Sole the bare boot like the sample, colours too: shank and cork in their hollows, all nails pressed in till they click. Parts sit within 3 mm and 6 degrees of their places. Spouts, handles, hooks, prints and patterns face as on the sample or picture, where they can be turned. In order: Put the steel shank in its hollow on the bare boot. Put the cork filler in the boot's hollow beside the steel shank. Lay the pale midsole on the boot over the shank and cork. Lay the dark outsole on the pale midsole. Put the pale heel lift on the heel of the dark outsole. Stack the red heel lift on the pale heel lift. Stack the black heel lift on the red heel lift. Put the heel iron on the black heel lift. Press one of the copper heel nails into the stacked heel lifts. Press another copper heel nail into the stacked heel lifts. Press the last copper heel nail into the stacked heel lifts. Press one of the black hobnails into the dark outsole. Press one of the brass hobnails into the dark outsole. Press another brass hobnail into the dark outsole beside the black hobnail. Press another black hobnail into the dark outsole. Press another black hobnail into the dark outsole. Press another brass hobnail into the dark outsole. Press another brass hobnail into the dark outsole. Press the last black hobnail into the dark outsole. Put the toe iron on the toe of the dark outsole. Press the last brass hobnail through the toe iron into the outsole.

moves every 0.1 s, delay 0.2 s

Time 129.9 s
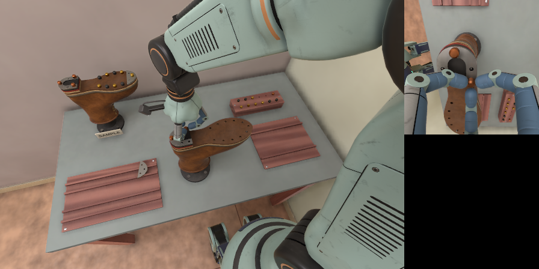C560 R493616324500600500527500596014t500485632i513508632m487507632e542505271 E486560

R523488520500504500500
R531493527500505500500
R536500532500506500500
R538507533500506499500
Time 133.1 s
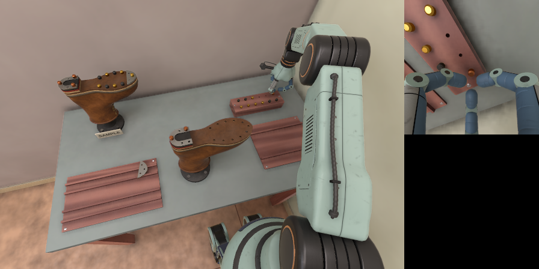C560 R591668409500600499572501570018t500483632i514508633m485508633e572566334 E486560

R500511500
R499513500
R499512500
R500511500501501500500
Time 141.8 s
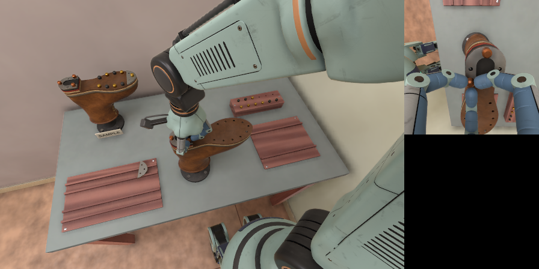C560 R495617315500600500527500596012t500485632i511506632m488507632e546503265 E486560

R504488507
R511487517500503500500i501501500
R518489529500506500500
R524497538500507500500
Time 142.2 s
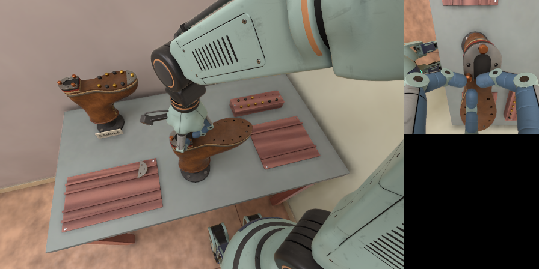C560 R496614316500600500528500596017t500483633i514508633m485508633e547502264 E486560

R526506542500507499500
R526513543500507499500
R526519543500507500500
R526523541501507500500
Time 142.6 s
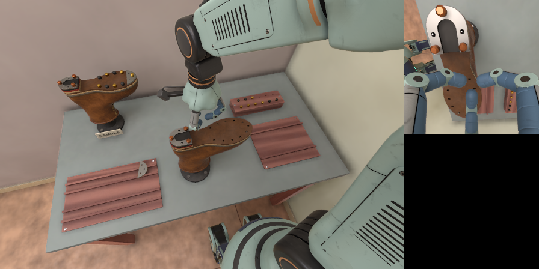C560 R506612331500600500537501593018t500483633i514509633m485509633e546504269 E486560

R526525541501507499500
R524527539501507499500
R524529539501507499500
R524530538501506500500
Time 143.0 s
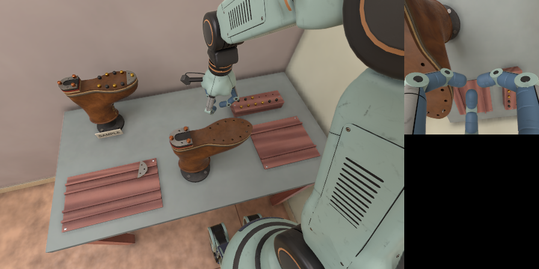C560 R517621350500600499547501588018t500483633i514509633m485509633e543509283 E486560

R523530537501506500500
R523531538501506500500
R523532538501506499500
R522532536501506499500
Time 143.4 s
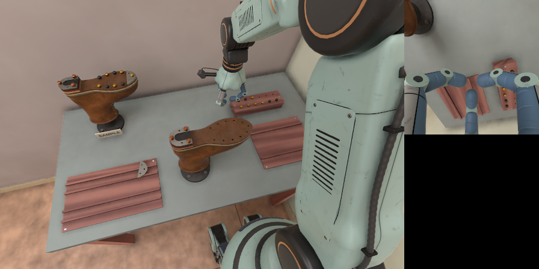C560 R528634366500600499556501583018t500483633i514509633m485509633e543518299 E486560

R522533536501507500500
R522533536501507500500
R521534535501506500500
R518533531501506500500
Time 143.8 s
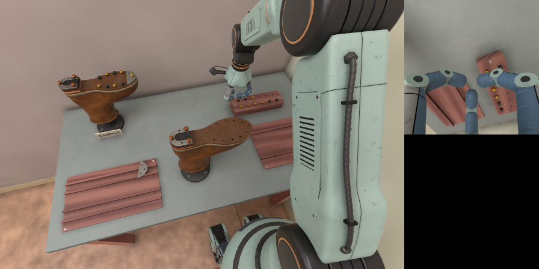C560 R538648383500600499563501577018t500483633i514509633m485509633e546531315 E486560

R516532526501505500500
R510525517501504500500
R505518509501503499500
R502509503
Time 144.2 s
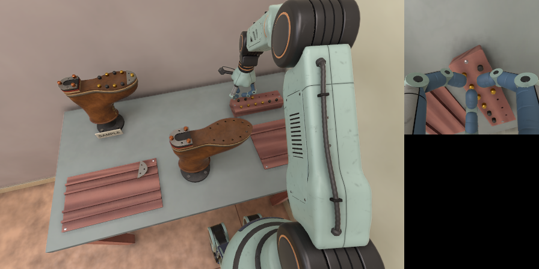C560 R547663396500600499570501571018t500483633i514509633m485509633e549547327 E486560

R500503500
hold
hold
R499506501
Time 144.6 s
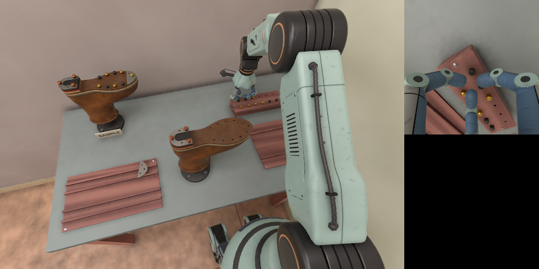C560 R548667398500600500572500570018t500483633i514509633m485509633e550552329 E486560

R499511501
R500513501
R500512501
R500511501
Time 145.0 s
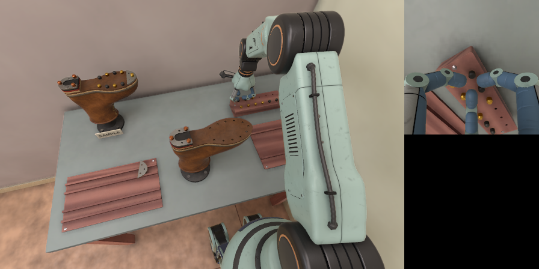C560 R548670399500600500572500570018t500483633i514509633m485509633e550554330 E486560

R500509500
R500504500
hold
Rt500505500i496497500m504497500
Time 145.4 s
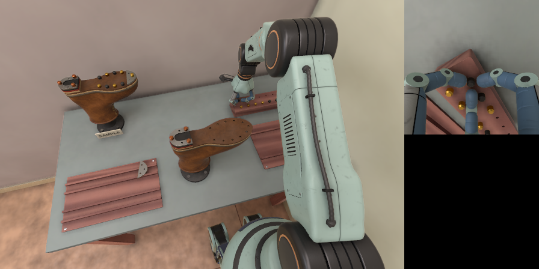C560 R548675399500600500572500570018t500483633i514509633m485509633e550557331 E486560

hold
Rt500505500i496497500m505497500
Rt500505500i495497500m505498500
Rt500500499i499500499m501500499
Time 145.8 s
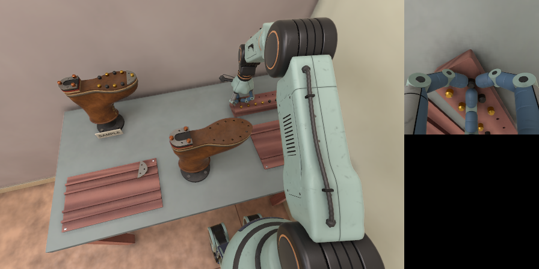C560 R548675399500600500572500570012t500487633i512507633m487507633e550557331 E486560

Rt500509492i486492488m514492488
R500501500t500518483i476486473m524486473
Rt500522480i472484467m528484467
hold
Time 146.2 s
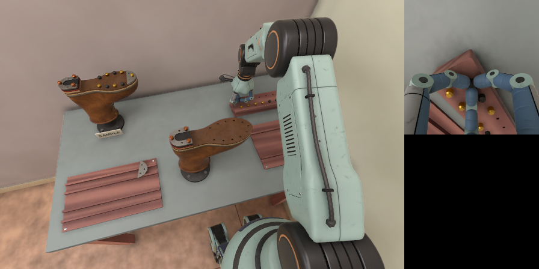C560 R548675399500600500572500570007t500489632i510505632m490506632e550557331 E486560

Rt500522480i471485466m527483467
Ri470484465m527482466
Rt500523479i470484464m527482465
hold
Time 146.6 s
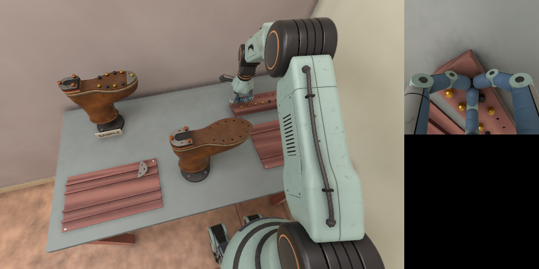C560 R548675399500600500572500570006t500490632i511505632m491506632e550557331 E486560

R500500500t500523478i469484463m528482464
R500493500
R499485499
R497476494500498501500
R494470488500496501500
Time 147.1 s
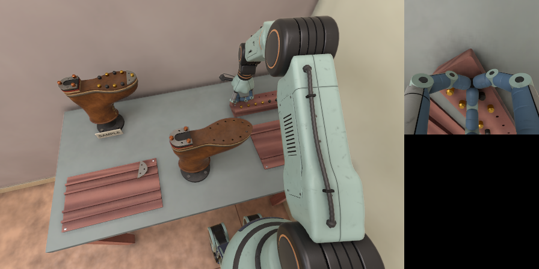C560 R548673399500600500572500570006t500490632i511505632m491506632e550556331 E486560

R489464480500494500500
R485461473500493499500
R483460468500493500500
R482462467499493500500
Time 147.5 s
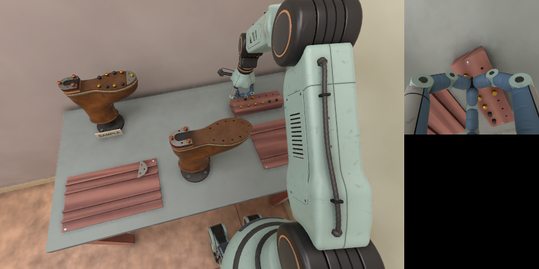C560 R544659392500600501567500574006t500490632i511505632m491506632e548544325 E486560

R482462466499493500500
R482464466499493500500
R482464465499493500500
R481464464499493500500
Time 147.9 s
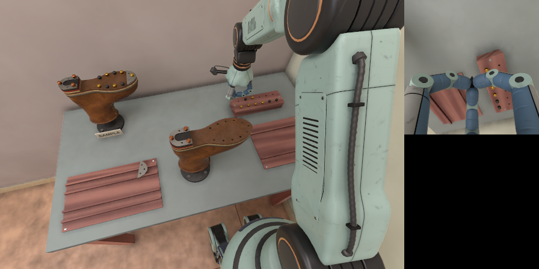C560 R536642378500600501559499581006t500490632i511505632m491506632e545527311 E486560

R481465463499492500500i469485462m528481463
R481466463499492500500
R480469462499493500500
R478471460499492500500
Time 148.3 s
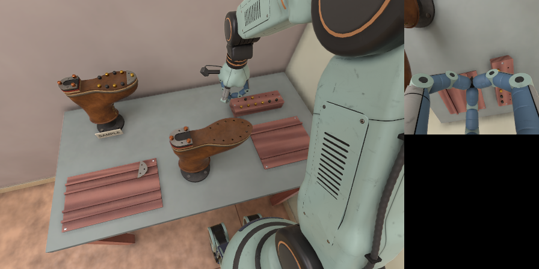C560 R528627362500600501549499587006t500490632i511505632m491506632e544514294 E486560

R477476459499491500500
R477482457499491500500
R478493459499492500500
R480503463499493501500
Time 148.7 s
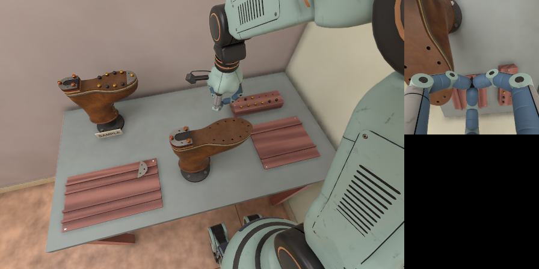C560 R519615344500600501537499593006t500490632i511505632m491506632e545506277 E486560

R486509474499494501500
R492510485499496500500
R496507493
hold
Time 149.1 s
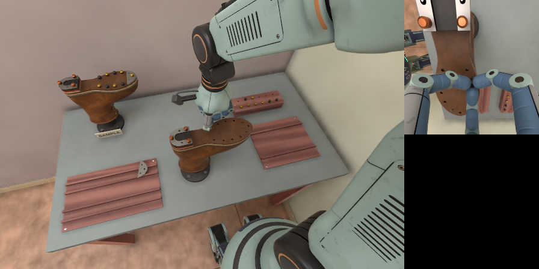C560 R511616330500600501528499596006t500490632i511505632m491506632e547503268 E486560

hold
hold
R500501500m527480463
R501503499
R501504499
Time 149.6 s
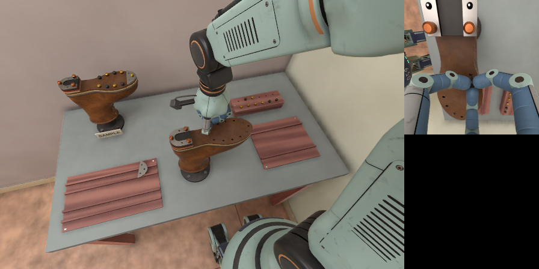C560 R511617329500600500527500596006t500490632i511505632m491506632e547503268 E486560

R501504500
R500504500
R500505500
R500507500
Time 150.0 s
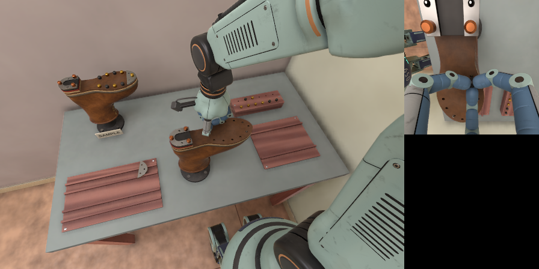C560 R511619329500600500527500596006t500490632i511505632m491506632e546503269 E486560

R500508500
R500508500
R500508500t501523478i468486461
R500508500
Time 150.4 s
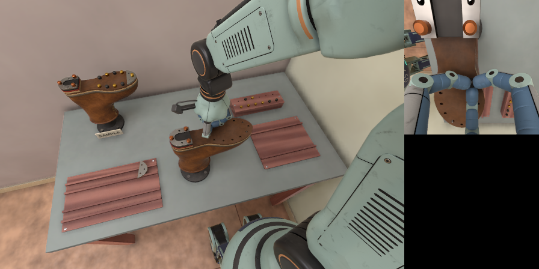C560 R511622329500600500527500596006t500490632i511505632m491506632e545504270 E486560

R500510500i470484463m529482463
R500510501
hold
hold
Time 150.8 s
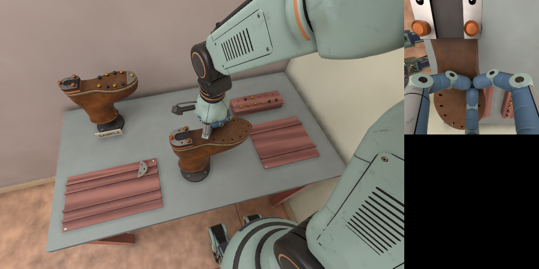C560 R511623329500600501527499596006t500490631i511505632m491507632e545504271 E486560

R500505501t500513490i481490484m518489484
R500500501t500501500i499500500m501500500
R500499501t500498500i501501500m499501500
Rt500496500i503502500m497502500
R500499500t500497499
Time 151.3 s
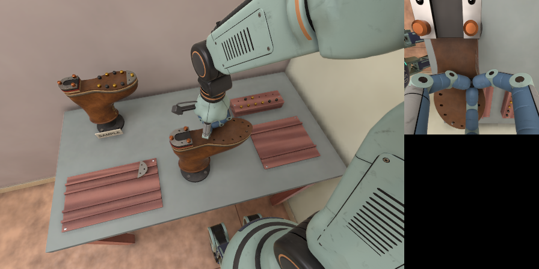C560 R511622329500600500527500596007t500489632i511505632m491506632e545504271 E486560

Rt500498500
Rt500499500i501501500m498500500
Rt500499501
R501499501t500497501i501502500m497501500
R502494503
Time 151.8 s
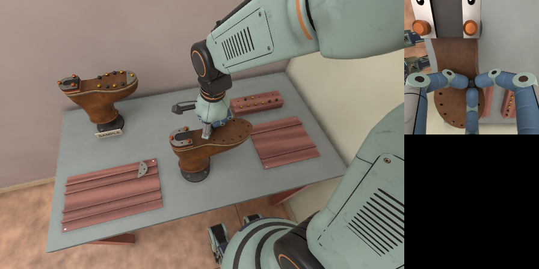C560 R511622329500600500527500596013t500486631i513507632m488508632e545504271 E486560

R503489506500499500500
R509485514500496500500
R516484524500494500500
R522490534500493500500
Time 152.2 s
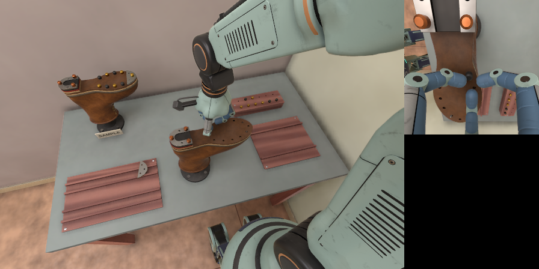C560 R512619331500600500526500597018t500483632i514508632m485509632e546504270 E486560

R524499539500492500500
R526508541500492500500
R526514540500492500500
R525520539501492500500
